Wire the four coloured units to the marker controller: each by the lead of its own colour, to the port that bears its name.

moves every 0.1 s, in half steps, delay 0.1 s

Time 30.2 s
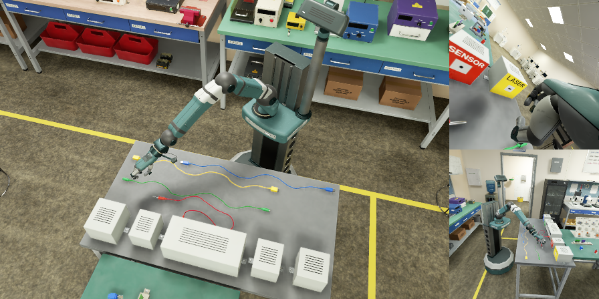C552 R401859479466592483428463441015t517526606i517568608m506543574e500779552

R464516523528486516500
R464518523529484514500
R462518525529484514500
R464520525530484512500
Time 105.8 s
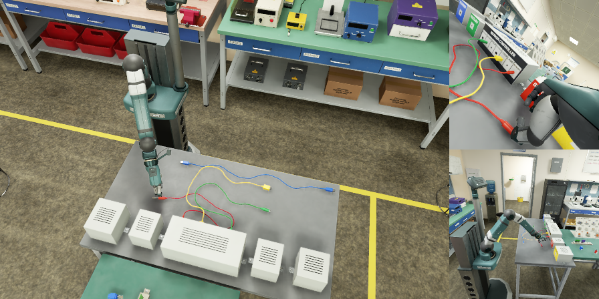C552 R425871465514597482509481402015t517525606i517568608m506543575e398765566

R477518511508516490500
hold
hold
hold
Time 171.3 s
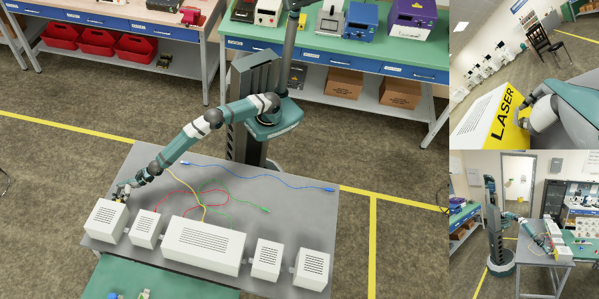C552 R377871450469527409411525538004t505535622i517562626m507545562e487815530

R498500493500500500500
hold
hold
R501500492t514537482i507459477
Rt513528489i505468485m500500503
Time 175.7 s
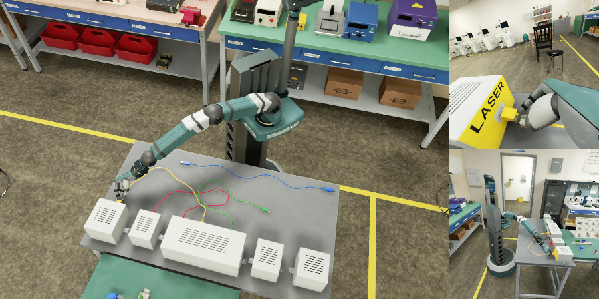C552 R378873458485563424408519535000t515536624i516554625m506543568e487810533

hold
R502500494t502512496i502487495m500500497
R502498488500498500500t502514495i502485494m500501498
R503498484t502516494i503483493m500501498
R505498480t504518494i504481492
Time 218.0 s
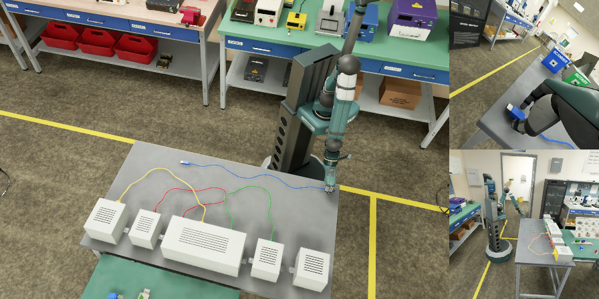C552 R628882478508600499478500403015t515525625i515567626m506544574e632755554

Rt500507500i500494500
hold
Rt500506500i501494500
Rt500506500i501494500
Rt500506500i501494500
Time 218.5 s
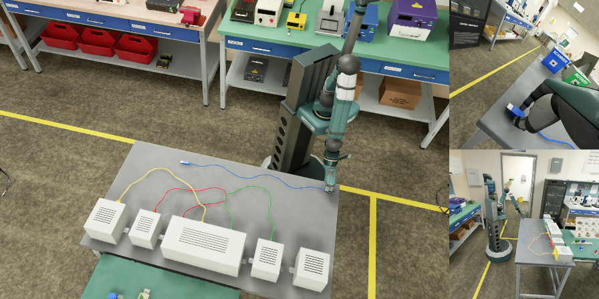C552 R628882478508600498478500403006t515532625i515562626m506544574e632755554

Rt500503499i500496499
Rt501507497i501493497m500500497
hold
Rt500510497i501491497m500500497
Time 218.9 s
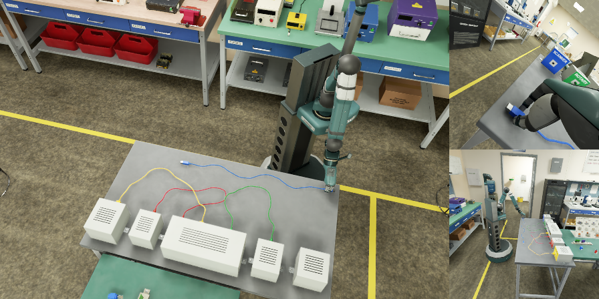C552 R628882478508600498478500403004t515533625i516560626m506544574e632755554

Ri501491498m500500497
hold
Rt501509498m500500497
hold
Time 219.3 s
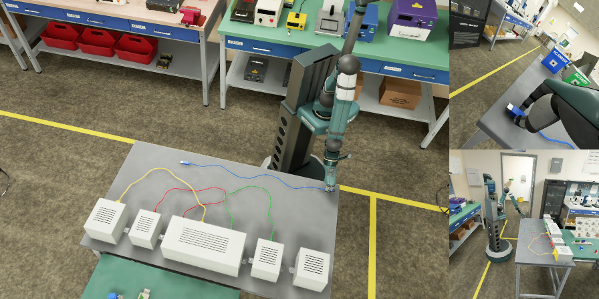C552 R628882478508600498478500403003t515534624i515560626m507544570e632755554

R500500500498502499500m500500497
R499500496496512492500
R499502491495522483500m500500497
R498502489494526481500
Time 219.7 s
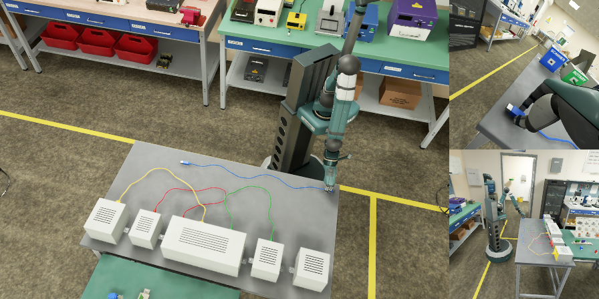C552 R628882478512599496472499404004t515533625i515560626m507544566e632755554

R497502490492528480500
R497502490490528480500
R500502489488526481500
R500504489488524481500
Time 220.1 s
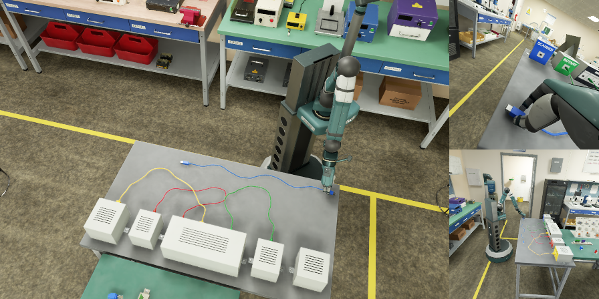C552 R628882475525596486452499412004t515533625i516559626m507544565e631755552

R500504489488524481500
R500504489486524480500
R500504489484524480500
R500504487482522479500
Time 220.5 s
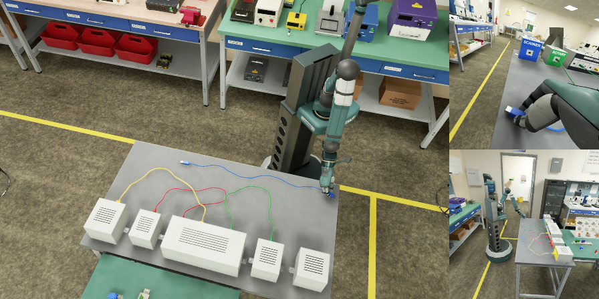C552 R628882472535589471437499422004t515533625i516559626m507544565e631757549

R500504487481520481500
R500506487479520480500
R501506485478518479500
R503506486478516479500
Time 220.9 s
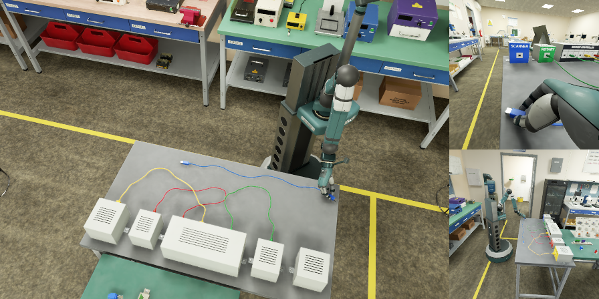C552 R629883469542578453426499433004t515533625i516559626m507544565e630760543

R501506485476516479500
R502508484473514480500
R502508484474512483500
R501504490485506488500
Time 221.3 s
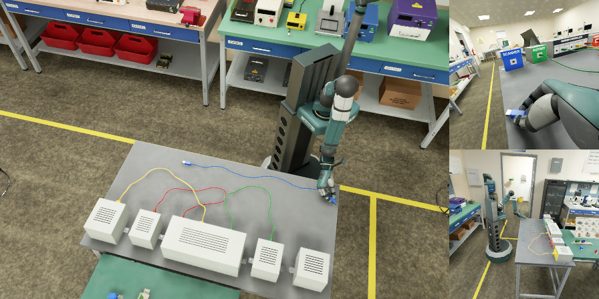C552 R629883465546560435419500442004t515533625i516559626m507544565e629766534

R501502496495502496500
hold
hold
hold
Rt502515495i503485495
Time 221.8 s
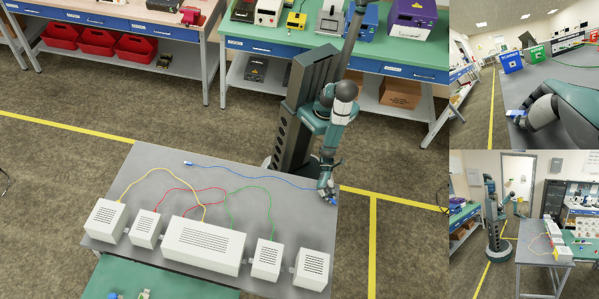C552 R629883464547556432418500443004t515533625i516559626m507544565e629769531

Rt503524491i504477490
Rt503528489i505473488
Ri502473487m500501499
Rt504527489
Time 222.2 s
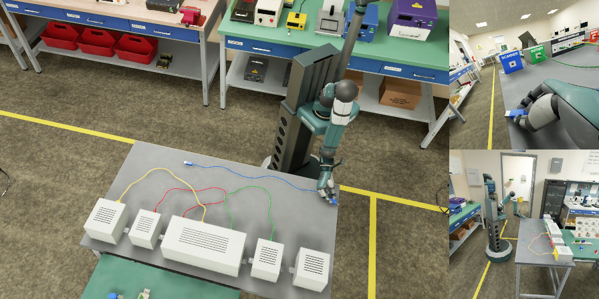C552 R629883464547556432418500443002t515535624i518559626m507544565e629769531

Rm500501499
R499498497
R496476486
R494450475
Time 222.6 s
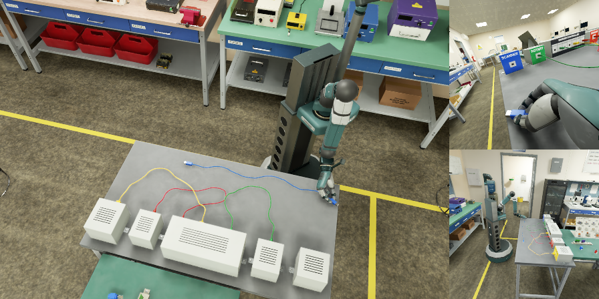C552 R629883463547556432418500443003t515534625i517559626m507545564e629769531

R492438470
R491442471500502500500
R494464481
hold
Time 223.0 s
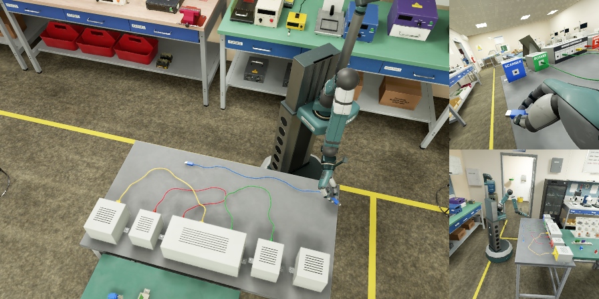C552 R628870457547556432417500444003t515534625i517559626m507545563e630762541

hold
hold
B504500500
B514500500
Rt506527489m500500499 B529500500
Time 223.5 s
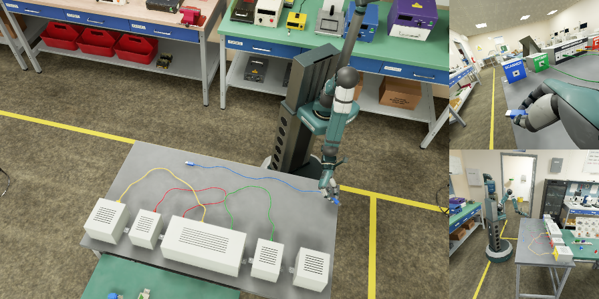C552 R628870457547556431417500444003t515534625i517559626m507545563e630761541

B543500500
B553500500
B557500500
B557500500
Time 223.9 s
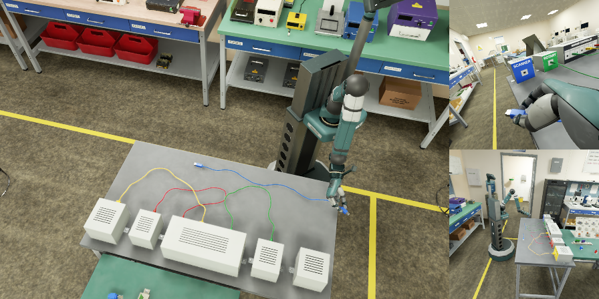C552 R636870442547556431417500444003t517534625i517559626m507545563e639761527

B552500500
B543500500
B530500500
B515500500
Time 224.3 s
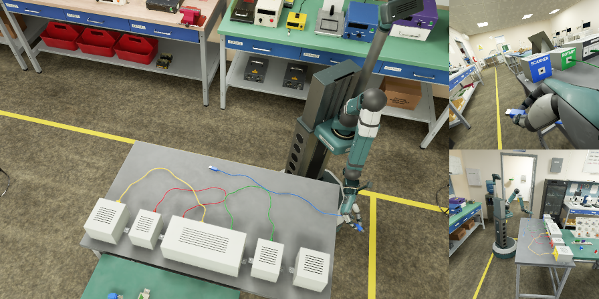C552 R648870422547556432417500444003t517534625i517559626m507545563e650761507

hold
hold
hold
hold
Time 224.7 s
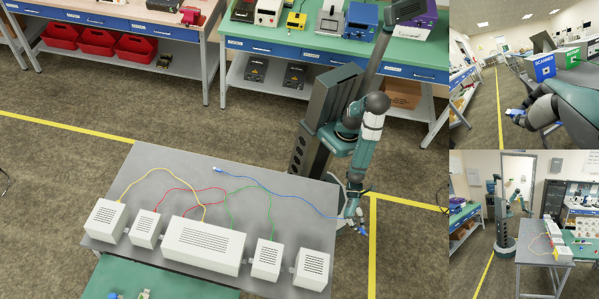C552 R650870420547556431417500444003t517534625i517559626m507545563e652761504

hold
hold
R478490501500504500500
R457482502500510500500
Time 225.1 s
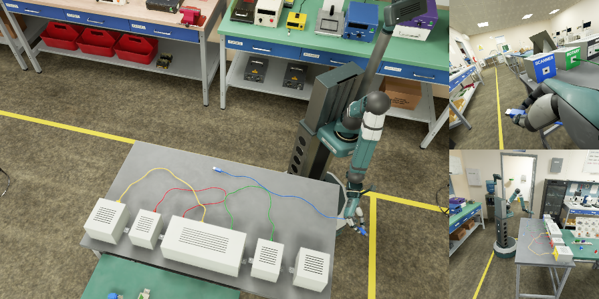C552 R650870419547556432417500444003t517534625i517559626m507545563e652761504

R446478502500512500500
R442478501500514500500
R425476503501518498500
R402474508501522498500
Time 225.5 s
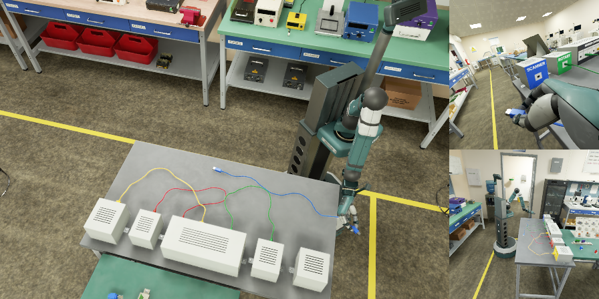C552 R639866419541556428413500451003t517534625i517558626m507545563e650759508

R390478510500524500500
R390484512500524500500t502527489
R387488513500524500500
R390490517500522500500
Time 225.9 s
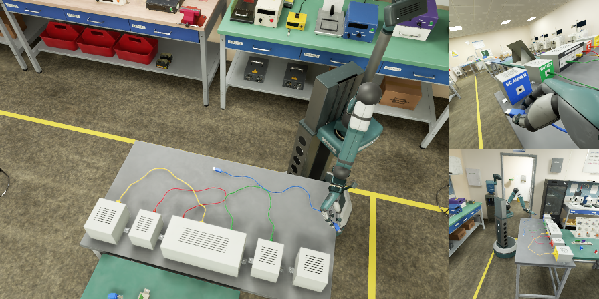C552 R617861421529555422406502466003t517534625i517558626m507545563e644757513

R408496514500518500500
R428500513500514500500
R439500510500512500500
R441500511500512500500
